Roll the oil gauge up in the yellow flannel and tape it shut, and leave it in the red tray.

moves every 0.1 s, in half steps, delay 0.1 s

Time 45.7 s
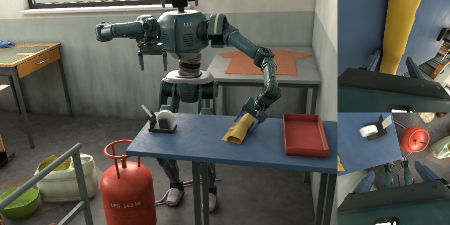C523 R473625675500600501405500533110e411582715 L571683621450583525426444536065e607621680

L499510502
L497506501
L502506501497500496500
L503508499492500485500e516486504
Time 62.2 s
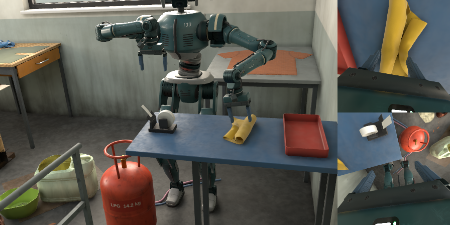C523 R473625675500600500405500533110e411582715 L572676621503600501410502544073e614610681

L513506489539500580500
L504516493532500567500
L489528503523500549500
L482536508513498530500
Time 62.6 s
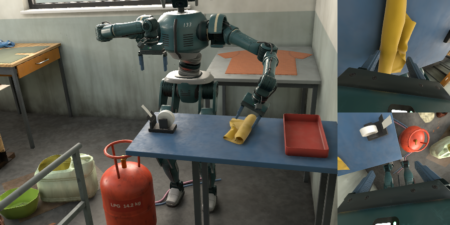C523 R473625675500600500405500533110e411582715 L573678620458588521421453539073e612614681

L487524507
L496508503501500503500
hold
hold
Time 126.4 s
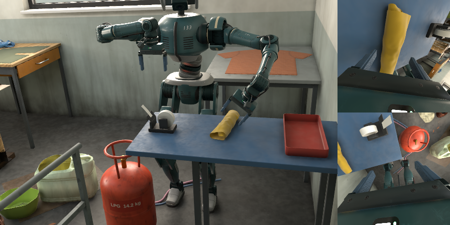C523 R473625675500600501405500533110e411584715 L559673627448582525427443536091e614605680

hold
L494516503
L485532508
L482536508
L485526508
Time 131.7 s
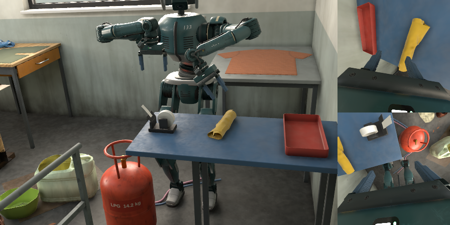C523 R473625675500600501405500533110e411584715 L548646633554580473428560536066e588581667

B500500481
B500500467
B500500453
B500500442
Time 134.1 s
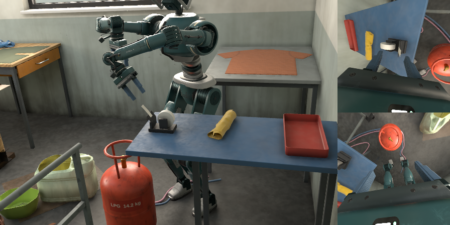C523 R427625713500600500439500579110e398583781 L452648645558579479426562528060e491584657

L491510504499488502500
L500500500
hold
hold
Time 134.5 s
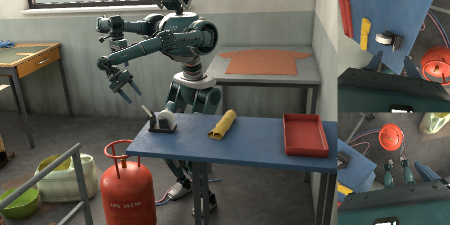C523 R428625713500600500439500579110e399584781 L450650646559579484424562520060e490586658

hold
L521526495500506500470
L539548491500508500500
L541552491500506500500
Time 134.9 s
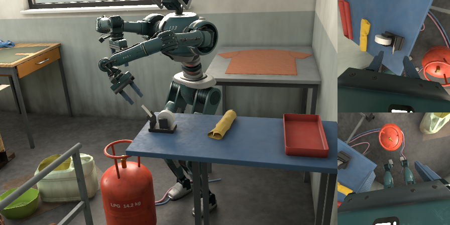C523 R427625713500600500439500579110e398584781 L454655645559579482424561523045e493587655

L529538493
L514520496
L505506498
hold
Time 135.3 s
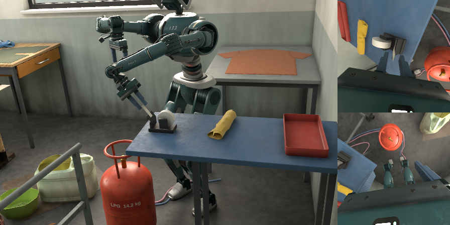C523 R428625713500600500439500579110e398584781 L458660644558579481425561523030e496589652

hold
L500500500500500500470
hold
hold
hold
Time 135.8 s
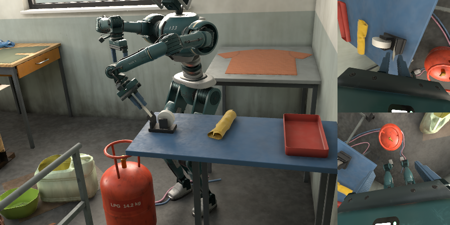C523 R428625713500600500439500579110e398584781 L458660644558579481425561523012e496589652

hold
hold
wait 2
L503484499
L504466497
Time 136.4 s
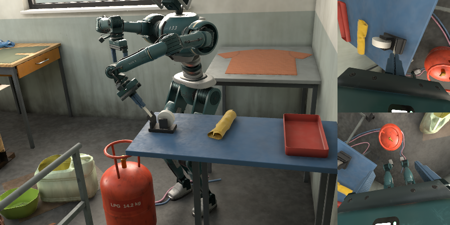C523 R428625713500600500439500579110e398584781 L458660644558579481425561523001e496589652

L503452499e509466500
L502442501e509466500
L503438499e512468499
L505440498e513468500
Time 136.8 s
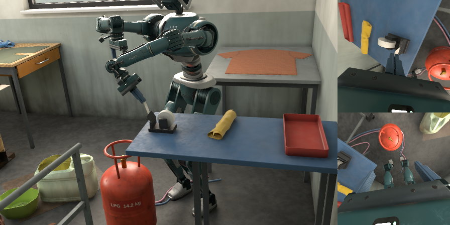C523 R427625713500600500439500579110e398584781 L459650644558579481424561524001e499582652

L504462497
L503486499
hold
L500500500
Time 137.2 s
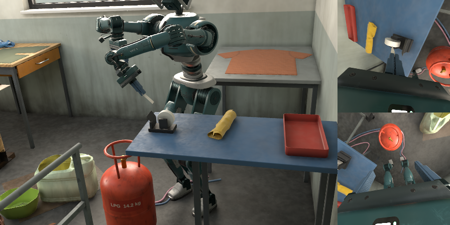C523 R428625713500600500439500579110e399584781 L460644644558579481424561523001e501580652

hold
B500500501
B500502507
B501505519
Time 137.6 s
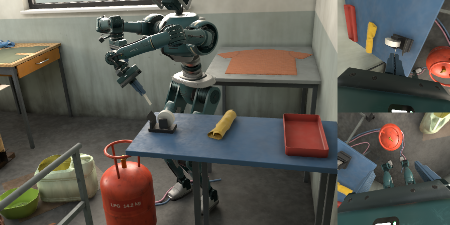C523 R428625713500600500439500579110e398584781 L460644644558579481425561523001e501580652

B501510535
B501515549
B501518561
B502520568
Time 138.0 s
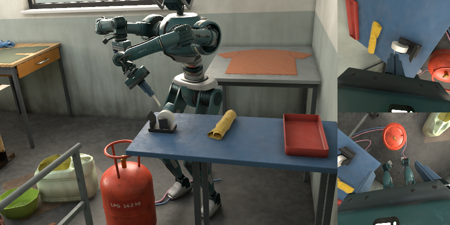C523 R437625700500600500431500572110e401584760 L477644634560579488422561515001e520580646

B502521572
B501521572
B501520569
B501517560
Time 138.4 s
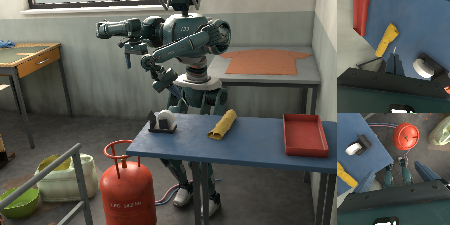C523 R459625678500600501417500556110e411584729 L512644622561579501421561498001e551580643

B501514549
B501510535
B501505519
hold
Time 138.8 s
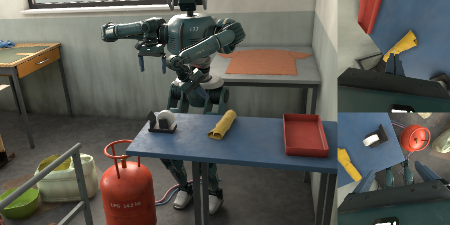C523 R474625667500600501411500545110e418584716 L533644619560579509422561488001e566580644

hold
hold
hold
hold
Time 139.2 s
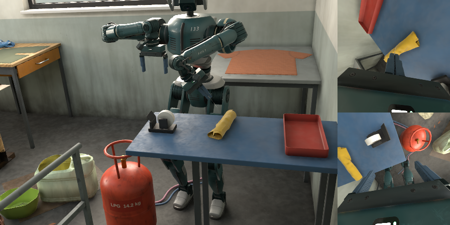C523 R474625667500600500410500544110e418584714 L534644619561579509422561488001e567580644

hold
hold
L520524513500520496500
L543550526498540492500
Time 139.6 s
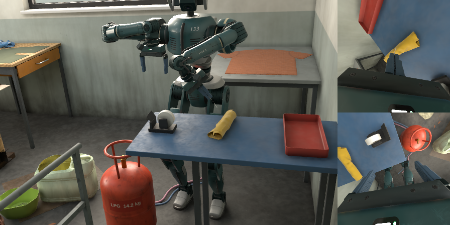C523 R475625667500600501410500544110e418584714 L535644619561579508422561488001e567580644

L562570536498556487500
L567578541499564486500
L560574540499562488500e532510499
L545560534500550491500
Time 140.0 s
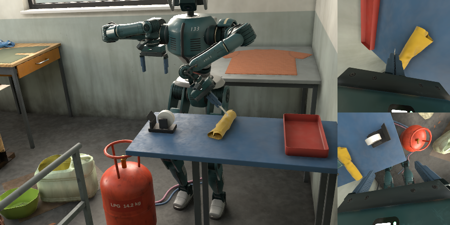C523 R475625666500600501410500544110e418584714 L549661628565572477431569523001e578582643

L526532519501528494500
L510512507501510498500
hold
hold
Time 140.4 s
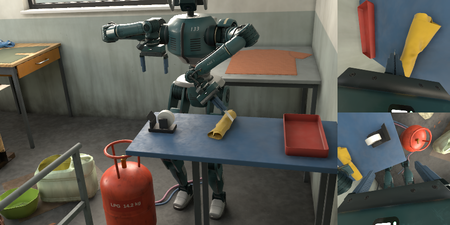C523 R475625666500600501410500544110e418584714 L552665630563571468437570532001e579583643

hold
hold
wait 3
L503530504
L504558509
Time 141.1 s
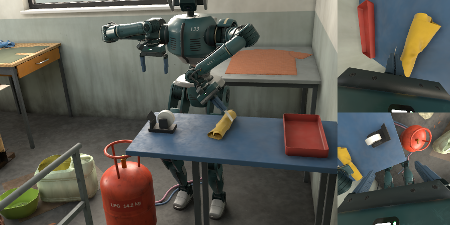C523 R475625666500600501410500544110e418584714 L552665630563571469436570532001e579583643

L499556511
L489534508501500503500
L488516505508500515500
L494508503515500531500e570510506
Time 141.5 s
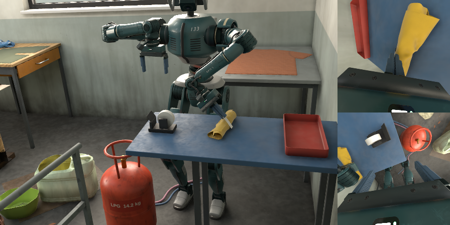C523 R475625666500600501410500544110e418584714 L552675632562572469435569532001e578589642

L499506502522500544500e610510514
L499508502526500553500
L497506501529500556500
L496506503530500557500
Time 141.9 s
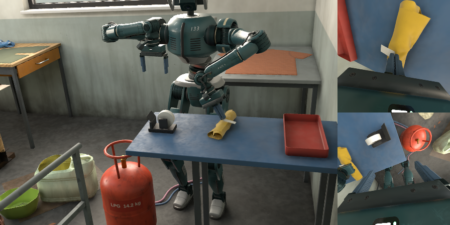C523 R475625666500600500410500544110e418583714 L551677632534592483417538540001e602591647

L497508501529500559500
L497508501529500556500
L497504501523500549500
L498502499519500540500
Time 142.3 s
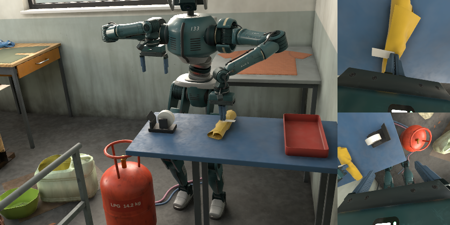C523 R475625667500600500410500544110e418583714 L551678633494600503410493544001e620596658

L500504500510500524500
L500506500504500509500
hold
hold
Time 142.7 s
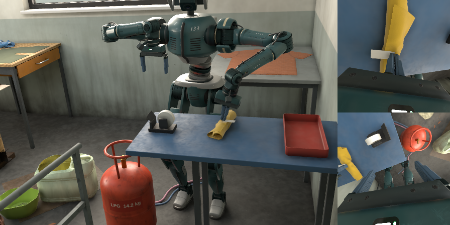C523 R475625667500600500410500544110e418583714 L551678632479597509413477543001e624598660

L494506506501500498529
L488506509
L483506511
L485508510
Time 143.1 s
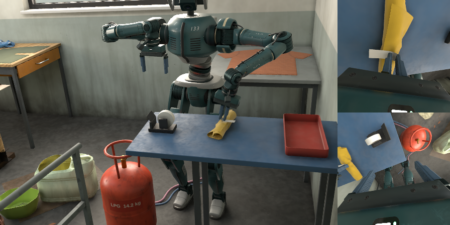C523 R475625667500600500410500544110e418583714 L549677633479597509413477543015e624597660

L492510507
L498508504
Re499500502 L500498504e496492498
L501488503
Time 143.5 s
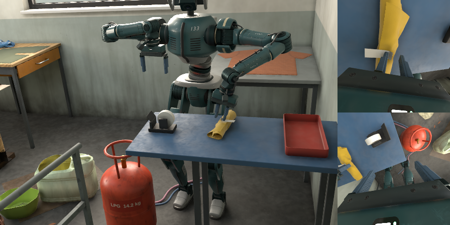C523 R475625667500600500410500544110e418583714 L547677634479597509412477543030e622597659

L504478500
L508474498
L505484498
L501494498
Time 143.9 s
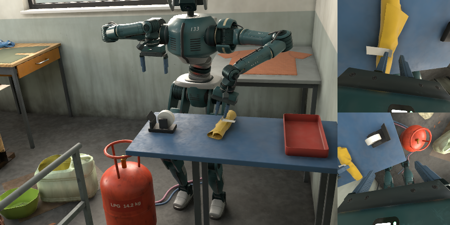C523 R475625667500600500410500544110e418583714 L548672634479597509412477543030e624596660

hold
hold
L517514493498502495538
L531530485496500491500
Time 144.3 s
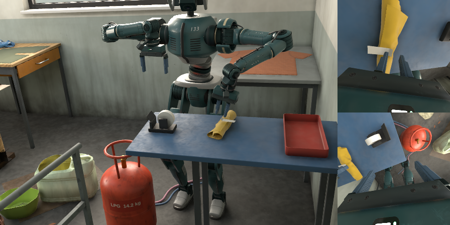C523 R475625666500600501410500544110e418583714 L548672634480597510412477543030e624595660

L522542489496500491500
L504546497497500496500
L494546503
L494538503
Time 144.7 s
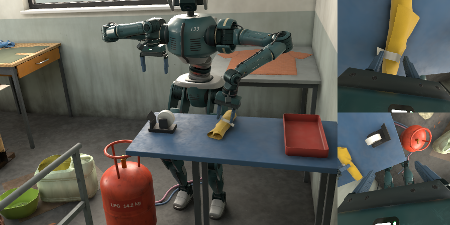C523 R475625666500600501410500544110e418583714 L552681632485599508412483544063e622598659

L497522501
hold
hold
L500500500
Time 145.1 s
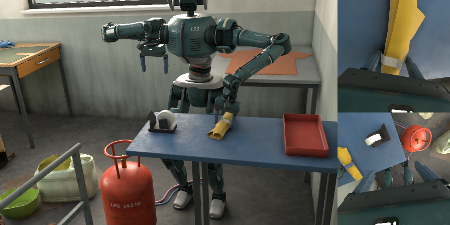C523 R475625666500600501410500544110e418583714 L551685632485599507412483544068e621599658

L500500500500500500465
L500504500
L500508500
hold
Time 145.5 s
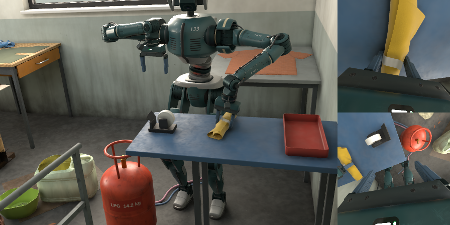C523 R475625667500600501410500544110e418583714 L551686632485599507412483544048e621599658

hold
hold
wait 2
L500472500
L504442497e516480513
